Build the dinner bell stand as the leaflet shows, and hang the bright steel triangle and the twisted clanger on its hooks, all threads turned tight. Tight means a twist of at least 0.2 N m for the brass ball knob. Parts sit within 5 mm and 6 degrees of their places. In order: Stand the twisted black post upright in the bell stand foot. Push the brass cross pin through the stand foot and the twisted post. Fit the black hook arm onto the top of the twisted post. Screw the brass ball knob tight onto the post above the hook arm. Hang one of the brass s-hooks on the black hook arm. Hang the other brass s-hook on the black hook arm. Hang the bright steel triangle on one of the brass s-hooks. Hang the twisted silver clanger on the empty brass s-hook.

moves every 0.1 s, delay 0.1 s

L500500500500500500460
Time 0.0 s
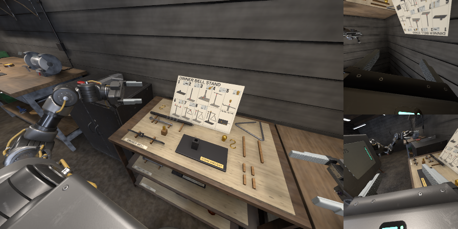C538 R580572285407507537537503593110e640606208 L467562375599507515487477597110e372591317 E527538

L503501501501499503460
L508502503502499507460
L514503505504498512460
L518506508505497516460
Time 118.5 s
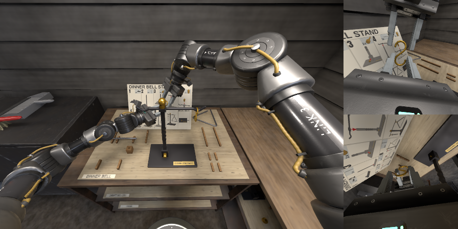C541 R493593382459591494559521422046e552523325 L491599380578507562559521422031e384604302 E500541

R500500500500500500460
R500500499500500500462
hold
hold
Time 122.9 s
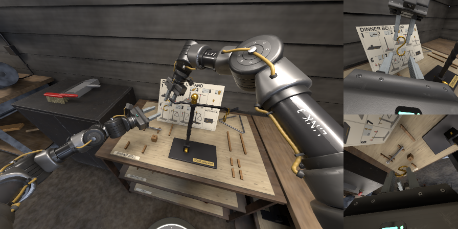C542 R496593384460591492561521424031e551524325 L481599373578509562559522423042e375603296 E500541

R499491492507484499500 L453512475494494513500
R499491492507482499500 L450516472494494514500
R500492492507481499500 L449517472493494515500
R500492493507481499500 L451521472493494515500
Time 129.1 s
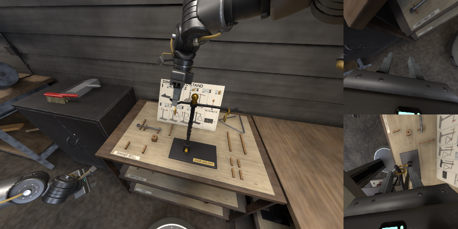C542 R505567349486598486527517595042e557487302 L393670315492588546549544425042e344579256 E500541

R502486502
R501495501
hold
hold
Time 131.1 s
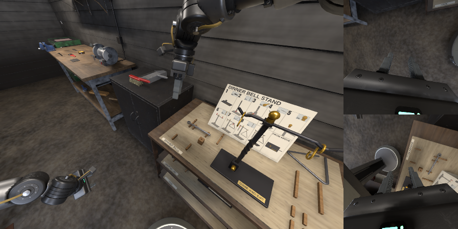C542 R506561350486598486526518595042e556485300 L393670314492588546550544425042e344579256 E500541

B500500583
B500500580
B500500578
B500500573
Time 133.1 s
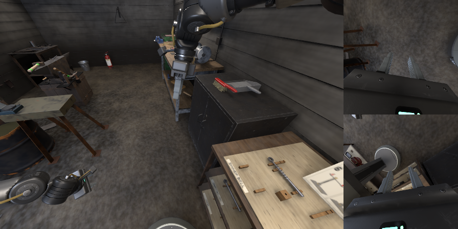C541 R506561350486598486527517595042e556485300 L393670315492588546550544425042e344579256 E500541

B558500500
B551500500
B541500500
B529500501
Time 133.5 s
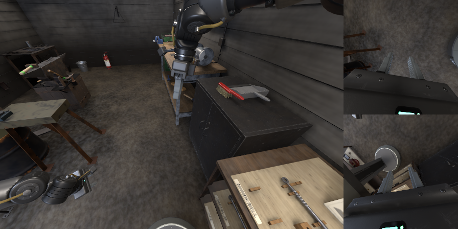C542 R506561350486598486527518595042e556485299 L393670314492588546550544425042e344579255 E500541

B514500500
B503500497
B499500490
B500500481
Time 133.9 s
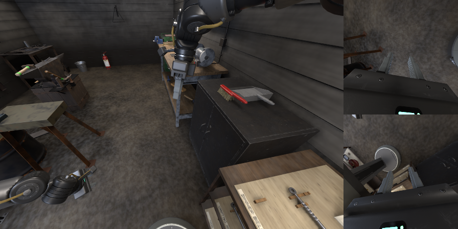C542 R506561350486598485527518595042e556485299 L393670314492588546550544425042e344579255 E500541

L501500502500501500500 B500500471
B500500463
R502500501 L501500501 B500500455
B500500448
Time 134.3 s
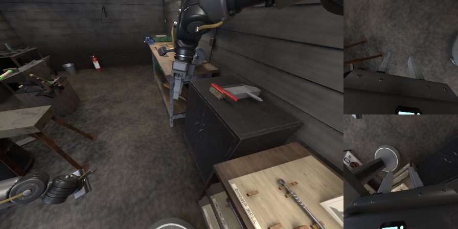C542 R506561350486598486527518595042e556485299 L393670315492588546549544425042e344579255 E500541

B499500441
R501500500 L501500500 B499500435
B500500430
B501500426
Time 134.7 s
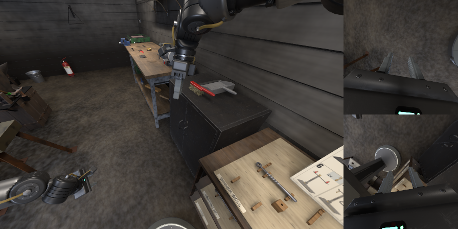C541 R507561350486598486527517595042e556485300 L393670315492588546549544425042e344579256 E500541

L501499500 B500500422
R501500499 B500500419
L501499500 B500500417
B500500416
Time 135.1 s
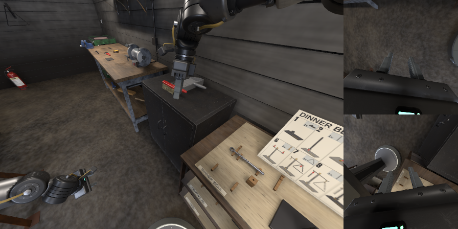C542 R507561350486598486527518595042e556485300 L393670315492588546549544425042e344579256 E500541

R501500500 B500500418
B500500417
B500500420
B500500423
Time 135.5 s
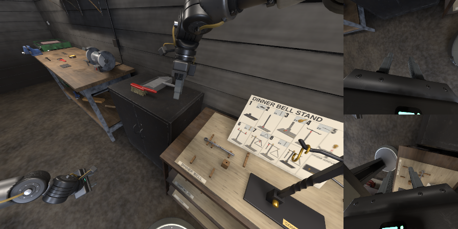C542 R507561350486598486527518595042e556485300 L393670315492588546549544425042e344579256 E500541

B500500428
B500500433
B500500438
B500500445
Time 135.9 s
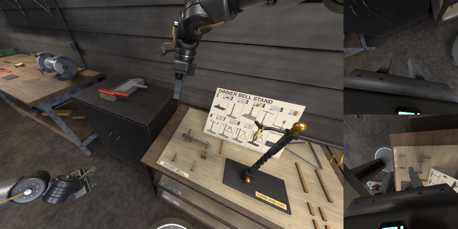C542 R507561350486598486527518595042e556485300 L393670315492588546549544425042e344579256 E500541

L499500499 B500500452
R499500500 B500500460
B500500468
B500500477
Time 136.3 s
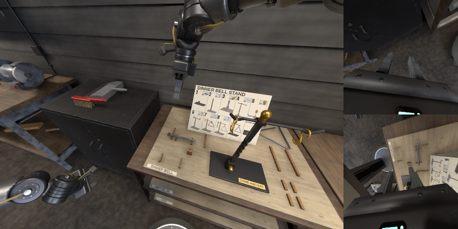C542 R507561350486598486527518595042e556485300 L393670315492588546549544425042e344579256 E500541

B500500486
R498499499 L499500499 B500500493
hold
hold
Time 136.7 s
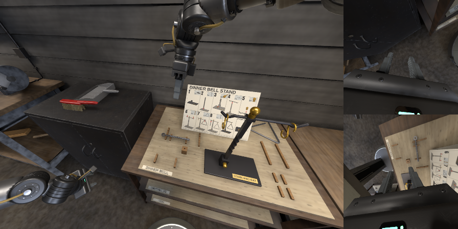C542 R506561350486598486527518595042e556485300 L393670315492588546549544425042e344579256 E500541

R500500500
hold
hold
E492500
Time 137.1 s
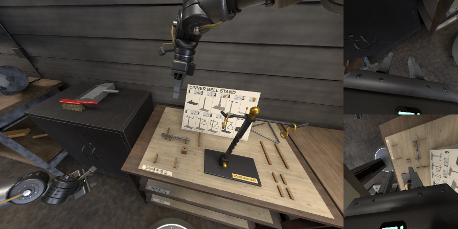C541 R506561350486598486527517595042e556485300 L393670315492588546549544425042e344579256 E500541

E469500
E440500
E420500
E420500
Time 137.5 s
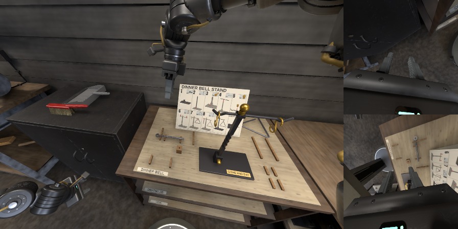C541 R494561350488598484516517597042e548485305 L385670303487588545557544430042e342579239 E494541

E442500
hold
hold
hold
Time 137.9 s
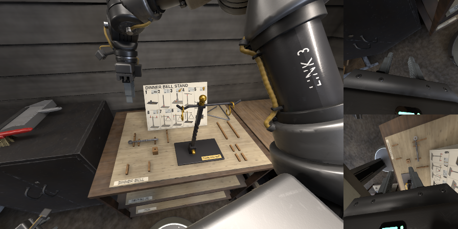C541 R461561344492598482489518598042e526485316 L370670269475588540574544449042e346579196 E478541

hold
hold
hold
R511505506501503499482
R523511513502507499500
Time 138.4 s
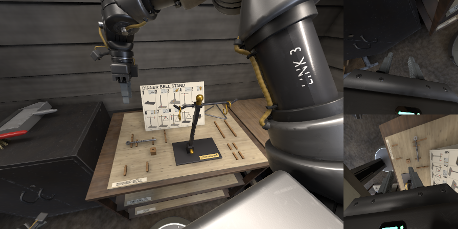C541 R460561344493598482488517598042e525485317 L369670267475588540575544450042e347579194 E477541

R536518521503511499500e529505521
R545522526504514498500e536511529
R549524529504515498500e539515530
R549524529505515498500e541517528
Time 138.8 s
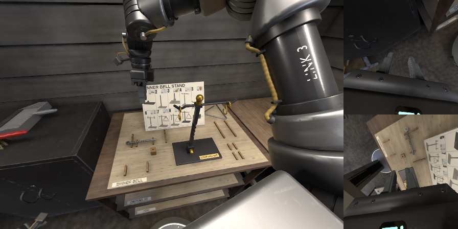C541 R474569352492599487504513599024e535487323 L369670267475588540574544450042e347579194 E477541

R549525528505515498500e542520527
R549525528505515498500e541520524
R549525529504515498500e541522522
R549524529504515499500e541523519
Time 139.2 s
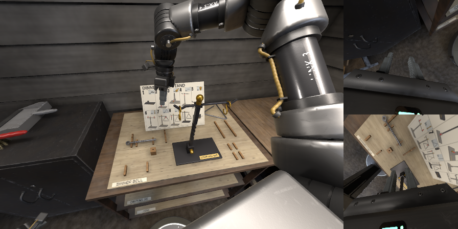C541 R494578363493600495524507597024e552494334 L369670267475588540575544450042e347579194 E477541

R549525528504515499500
R549524528505515499500
R549524528505515500500e540524510
R549524528505515500500e541527509
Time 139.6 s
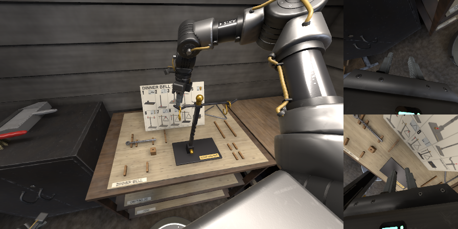C542 R513588374493600502544501590024e568503339 L369670267475588540575544450042e347579194 E477541

R550525528505515500500e538524505
R550525529505515501500e535520501
R548524528505515501500e535524501
R548524528505515501500e535529502
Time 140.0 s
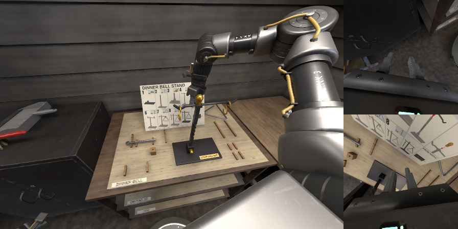C542 R533598385493599509561497579024e583512341 L369670267475588540575544450042e347579194 E477541

R548524529505515502500
R549524529505515502500
R549524529505516502500e529528497
R549524528505515502500
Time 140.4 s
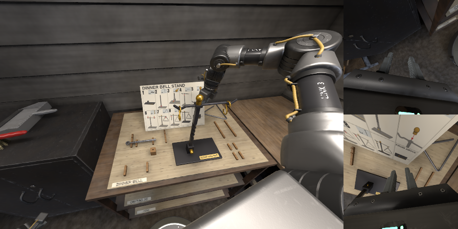C542 R552607396494598517576494564024e597523341 L369670267475588540574544450042e347579194 E477541

R548524528505515503500
R549524529505515503500e522527495
R549524529505515504500e520528495
R549524528505515504500
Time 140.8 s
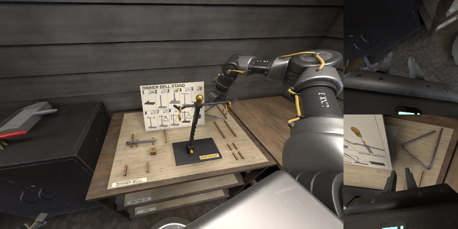C541 R572617407494597524588494547024e606534340 L369670267475588540575544450042e347579194 E477541

R549524529505515504500
R549524529505514504500
R548524529505514504500
R546524528506514504500
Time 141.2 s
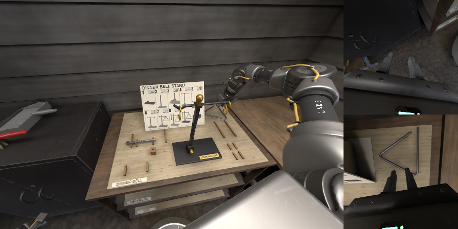C541 R591626417494595531596497528024e611543339 L369670267475588540575544450042e347579194 E477541

R537527527505512504500
R526530524504508503500
R511529519
R502525513501501500500
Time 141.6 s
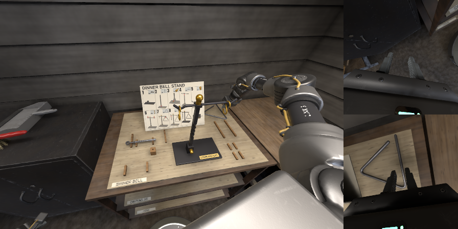C541 R605638427495593536599500514024e608552341 L369670267475588540574544450042e347579194 E477541

R497514507
hold
R499500500
hold
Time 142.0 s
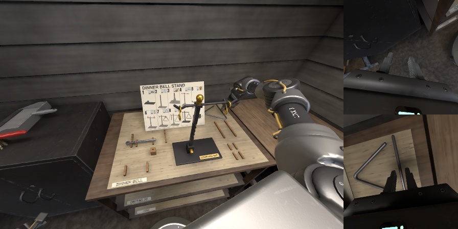C541 R605643429495593537599500514024e603557344 L369670267475588540575544450042e347579194 E477541

hold
R498506502
R497511504500500501500
R497514505
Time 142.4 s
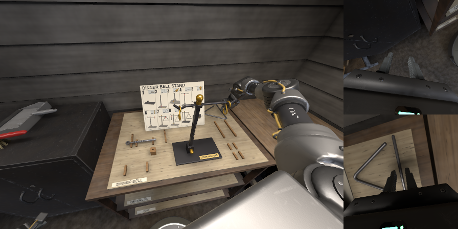C541 R605644430495593537599500514024e603558344 L369670267475588540574544450042e347579194 E477541

R498513505
R499511504
R499510503
R500506502
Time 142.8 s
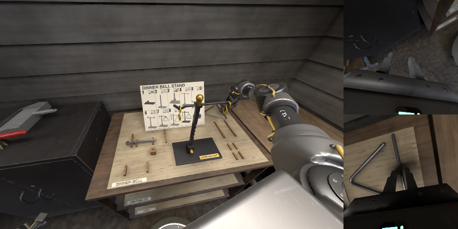C542 R604649431494593537599501514024e599563346 L369670267475588540574544450042e347579194 E477541

hold
hold
R500500500500500500476
hold
hold
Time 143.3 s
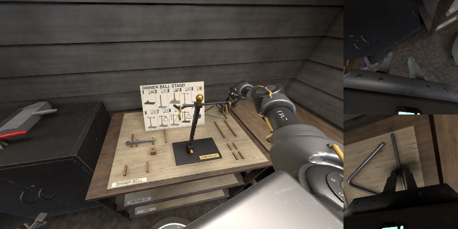C541 R604650432494593537599501514024e597564347 L369670267475588540574544450042e347579194 E477541

hold
hold
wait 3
R505494501501500495500 L496500490498499502500
R510488503502499490500 L493500479496499503500
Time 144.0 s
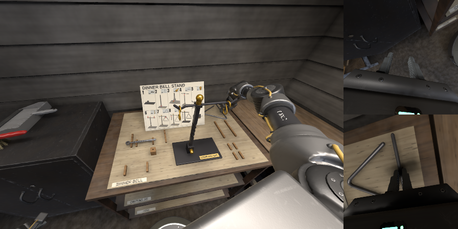C541 R604650432494593537599501514010e597564347 L369670267475588540574544450042e347579194 E477541

R515479505503498485500 L488500467493498505500
R516474506503497483500 L486500460492498506500
R514472509504495481500 L485500458491498507500
R511473511504494481500e496490502 L486501460491498507500
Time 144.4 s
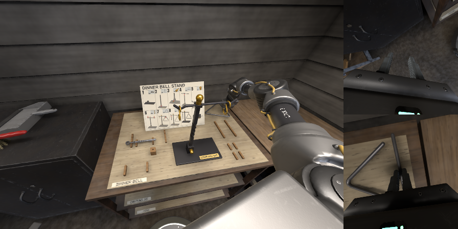C542 R609644433510591540597483516010e597559347 L365670256468589532573545448042e347575190 E477541

R506475511505492481500e501494500 L489501469493498505500
R504477511505491482500e504494499 L492500476495499504500
R499478511505489483500e505493498 L495500487
R496479511506488484500e507493497
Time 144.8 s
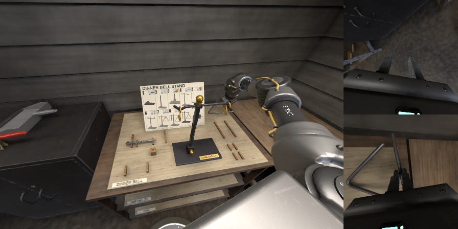C542 R612635438528584547587457524010e597556347 L360671243461589523571545445042e347571186 E477541

R491479511507487485500e509491496
R489482509507486486500e511492496
R485483507507486487500
R484485506507485487500
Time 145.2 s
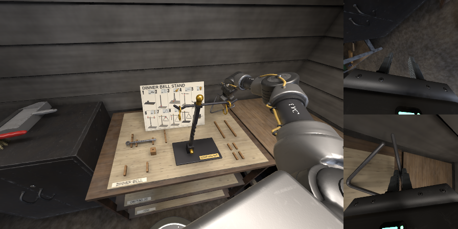C542 R610626442536572559571438534010e600552346 L360670242460589522570545445042e347570186 E477541

R482485505508485488500e516500492
R481487503508484489500
R480488501509484490500e521504489
R480489500509483491500e521504487
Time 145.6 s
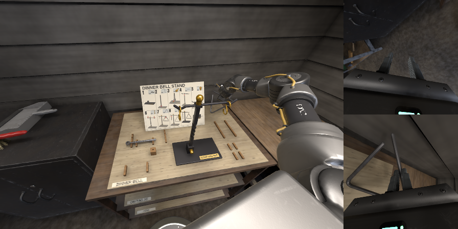C542 R603621444534560573551424539010e606551343 L360670242460589522570545445042e347570186 E477541

R481490498509483491500e521505486
R481491497509483492500e522508486
R483492495509483493500
R483493494510482494500
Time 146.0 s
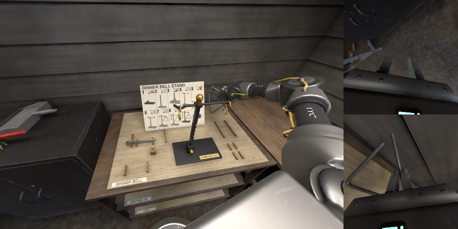C542 R595616444523546586532413538010e614553337 L360670242460589522570545445042e347570186 E477541

R484493493510481494500e518509484
R485494492510481495500e518513484
R487495490510481496500e516511486
R488494490509482497500
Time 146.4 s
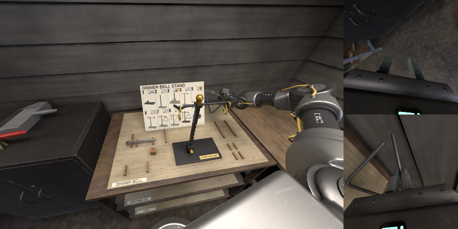C541 R589614442504533594516407532010e621557332 L360670242460589522570545445042e347570186 E477541

R490487490508484497500
R493479492506488498500
R496473496504493499500 L500500499
R498473498
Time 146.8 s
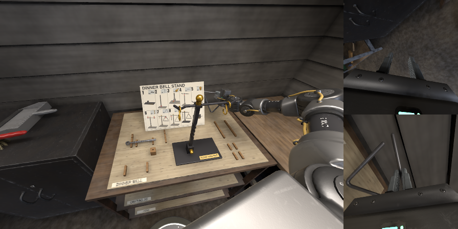C542 R585609438485523596506403524010e626558327 L360670242460589522570545445042e347570186 E477541

R499481500501499500500
L500500500
R499499500
hold
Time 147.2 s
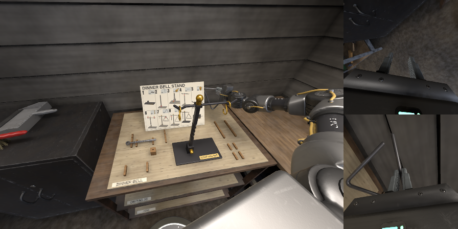C541 R585602438483521596505403522010e628556325 L360670242460589522570545445042e347570186 E477541

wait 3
R500498499
hold
hold
B497500495
